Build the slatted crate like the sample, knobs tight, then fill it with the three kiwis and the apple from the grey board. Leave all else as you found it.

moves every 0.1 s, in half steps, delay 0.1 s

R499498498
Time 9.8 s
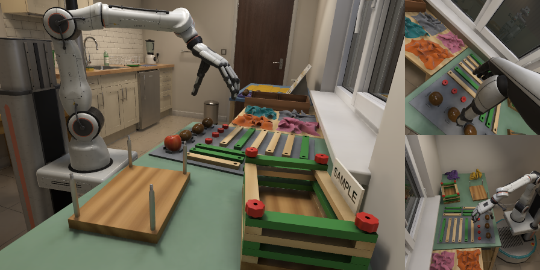C518 R514542509500600500598500479136t521485675i530648677m506649678r482650673l460647646e379484491

hold
Ri501500500m501500500r500485502l500497502
Ri503500500m502500500r501441491l502469509
Ri503500500m503500500r502417458l509424494
Rr503431425l510414454
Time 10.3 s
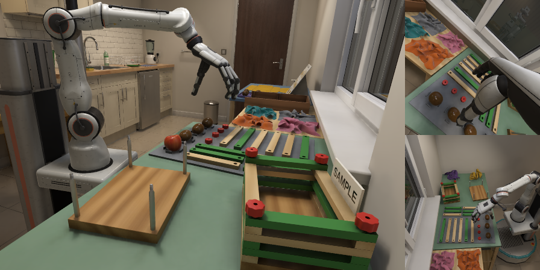C518 R514542509500600500598500479136t521485675i532648677m507649678r483606670l462625654e379484491

Rr502469435l506446436
Rl501487452
Rr501500492l499502479
Ri501498501r501500497l501502492
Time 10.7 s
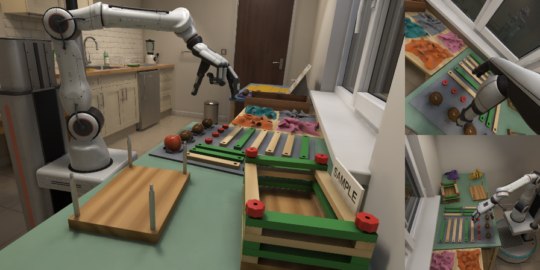C518 R514542509500600500598500479136t521484675i533648677m509649678r485557596l469555591e379484491

R499496498t500506501i501491501m500494500
R499492498t500511502i500486501m500488500l501500498
R499492498t500512501i500488500m500488500
Rt500512500i500490499m500488500
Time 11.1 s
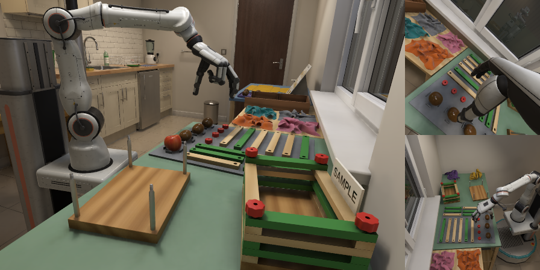C518 R514541509500600500598500479124t521493677i533636678m509640678r486557594l470555585e379484491

Rt500510500i500489500m500488500
Rt500511500i500488500m500488500
Rt500512500i500487500m500488500
Rt500510500i500488500m500488500
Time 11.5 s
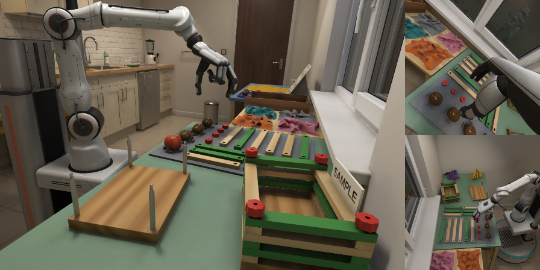C518 R514541509500600500598500479095t522507677i534622678m509625678r486557594l470555585e379484491

R499498498t500510500i500488500m500488500
Rt500510500i500488500m500488500
Rt500510500i500488500m500488500
R499498498t500510500i500488500m500488500
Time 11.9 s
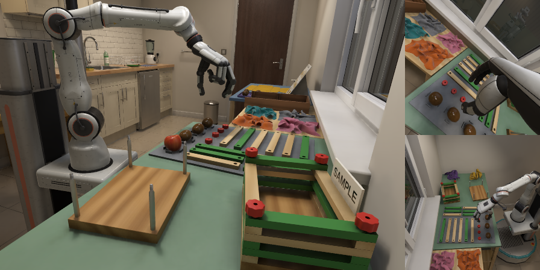C518 R514541509500600500598500479066t522520677i534606678m509609678r486557594l470555585e379484491

Rt500510500i500488500m500488500
Rt500510500i500495500m500488500
Rt500511500i500496500m500495500
Rt500502500
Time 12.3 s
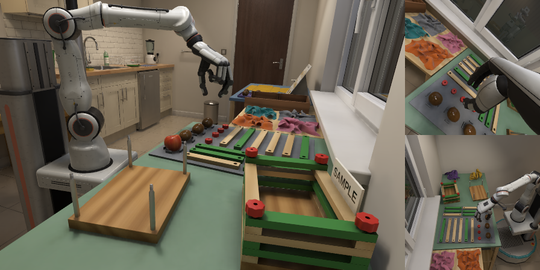C518 R514541509500600500598500479040t522532677i534594678m509594678r486557594l470555585e379484491

Rt501510498i499493499m500494498r500501498l501501498
Rt500503500i500499500m500498500r500501500l501500500
R499496498t500507499i500498499m500498499l500500499
R499484498t501517496i499493498m500493498r499500497l500500497e500486500
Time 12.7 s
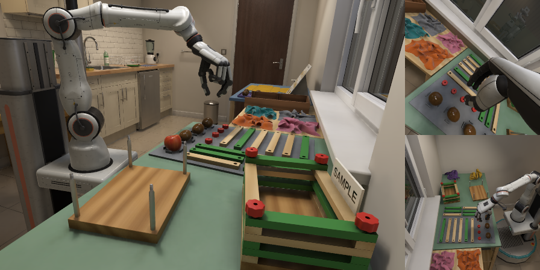C518 R514541509500600500598500479029t522540676i533590678m509591677r486557593l470556584e379484491

R499466498t499500500i500501500m500501500r500500501l500500501e500468500
R499452498t499496501i501504501l500500501e500458500
R499450498e500458500
R499452498t500497501e500458500
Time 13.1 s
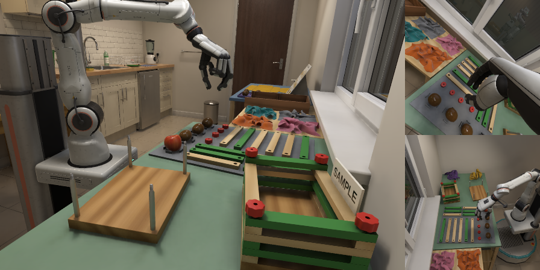C518 R514533509500600500598500479027t521543676i534591678m509591677r486557594l470555584e379478491

R499462498e500458500
R499480498e500468500
hold
hold
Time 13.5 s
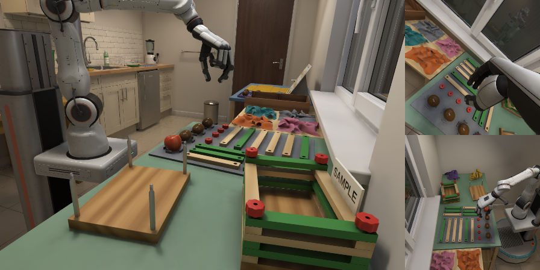C518 R514526509499600500598501479029t521541677i534592678m509592677r486557594l469556584e379470491

hold
hold
hold
B500505500
B500518500
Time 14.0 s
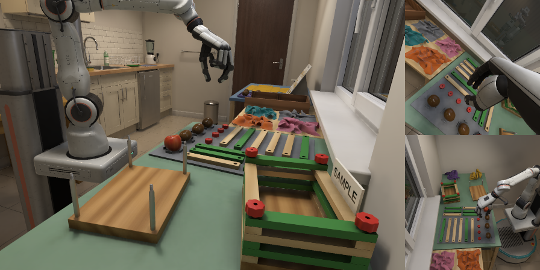C518 R514526509500600500598500479029t521541677i534592678m509592677r486557594l469556584e379470491

B500533500
B500540500
B500536500
B500522500
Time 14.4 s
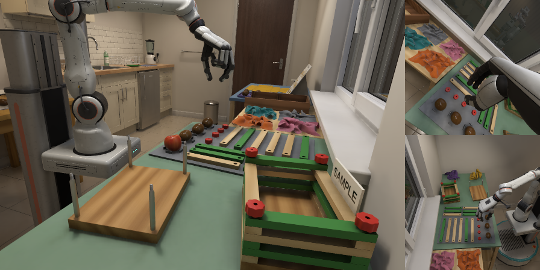C518 R516526521500600500598500479029t521541677i534592678m509592677r486557594l469556584e382470503

hold
hold
hold
hold
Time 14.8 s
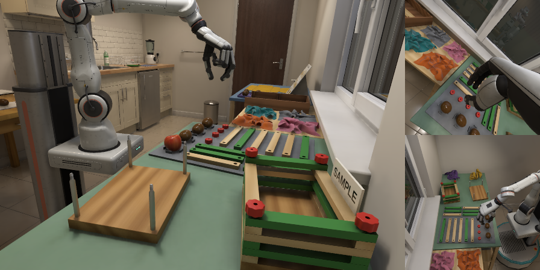C518 R517526526500600500598500479029t521541677i534592678m509592677r486557594l469556584e383470508

hold
hold
hold
R517498486500502500500
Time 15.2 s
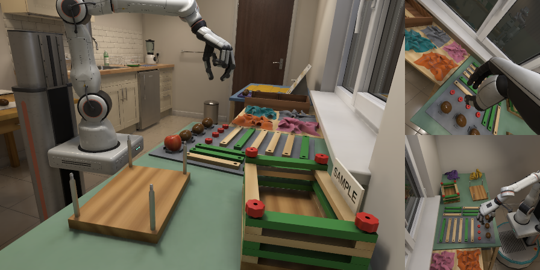C518 R518526526500600500598500479029t521541677i534592678m509592677r486557594l469556584e383470508

R537500473
R560502456500504500500
R576504444502506499500
R582512439502508499500
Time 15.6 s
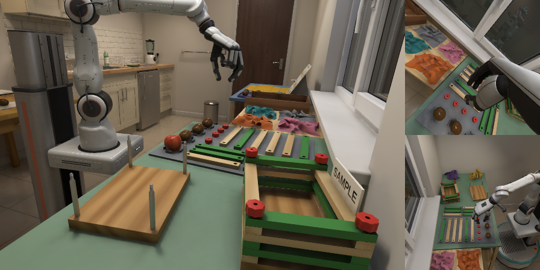C518 R527527519499600500597501476029t521541677i534592678m509592677r486557594l469556584e390469510

R585524437499508498500
R584536441497506497500
R578548443499506496500
R575556446500508497500
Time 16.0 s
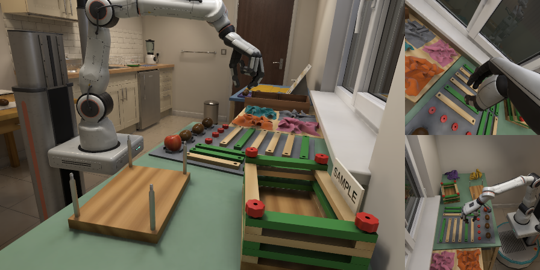C518 R546533507499600500596501472029t521541677i534592678m509592677r486557594l469556584e408471510

R572558448500508497500
R572558448499508496500
R572560448499508496500
R572560448499508496500
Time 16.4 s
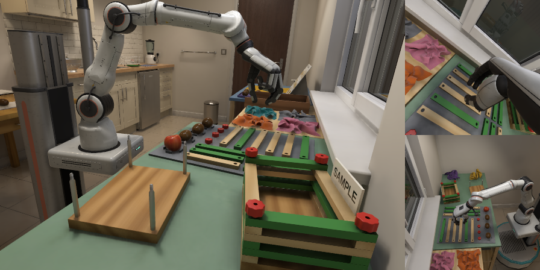C518 R562546495498600501594502467029t521541677i534592678m509592677r486557594l469556584e425475508

R572560448499508496500
R572560448499506496500
R569558451497506497500
R560556456497506497500
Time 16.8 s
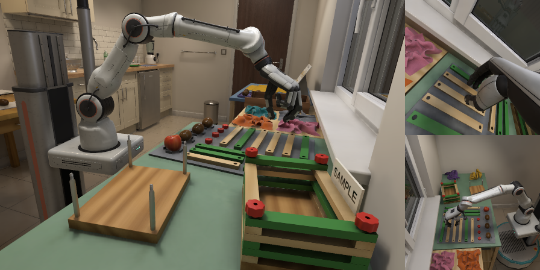C518 R578559484499600501593502462029t521541677i534592678m509592677r486557594l469556584e441484504

R546550468499506496500
R528538478
R514526488
R505512496
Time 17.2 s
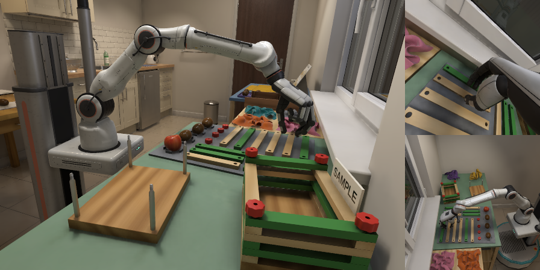C518 R587570478499600500591501459029t521541677i534592678m509592677r486557594l469556584e453493501

hold
hold
hold
hold
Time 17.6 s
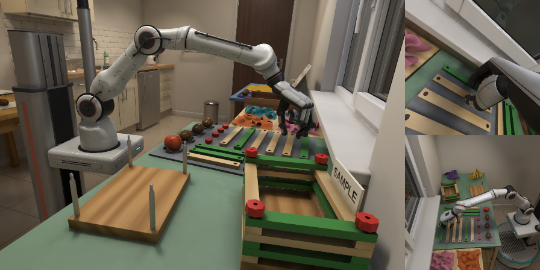C518 R587571478500600500591500459029t521541677i534592678m509592677r486557594l469556584e453494501

hold
R497504500
R497508500
R497510500
R497508500
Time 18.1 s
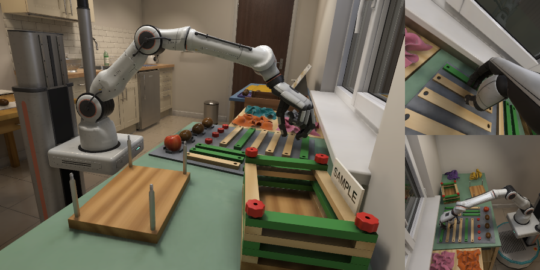C518 R587572478500600500591500459029t521541677i534592678m509592677r486557594l469556584e453494501

R498508501
R500510500
R499510498
R497510500
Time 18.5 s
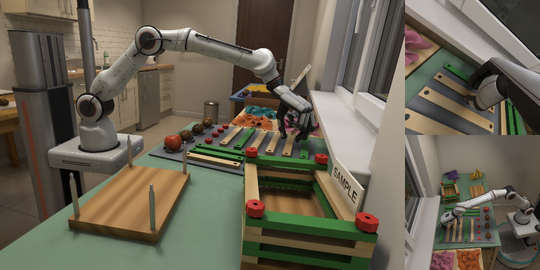C518 R587575478500600500591500459029t521541677i534592678m509592677r486557594l469556584e453494501

R497508500
R497508500
R499508498
R499510498
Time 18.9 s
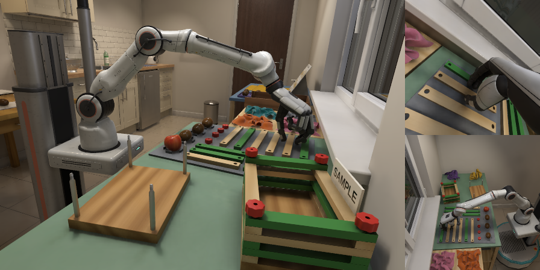C518 R587577478500600500591500459029t521541677i534592678m509592677r486557594l469556584e454494501

R499510498
R497508500
R497510500
R497512500
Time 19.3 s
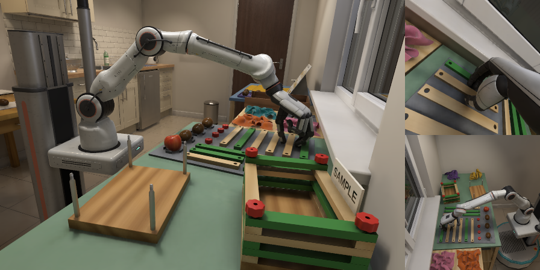C518 R587579478500600500591500459029t521541677i534592678m509591677r486557594l469556584e454495501

R499498498m501501501
R497496500m501503502
hold
hold
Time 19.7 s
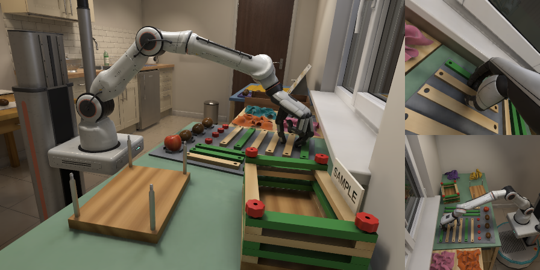C518 R587579478500600500591500459029t521541677i534592678m509592678r486557594l469556584e454495501

hold
Rm499501500
Rt500501500m499500500
Rt500505500i500495500m500495500
Rt500505500
Rt500505500i500495500m500495500
Rt501507498i499497499m500497499r499500499
Rt502522493i498490497m499491496r499500496l501501497
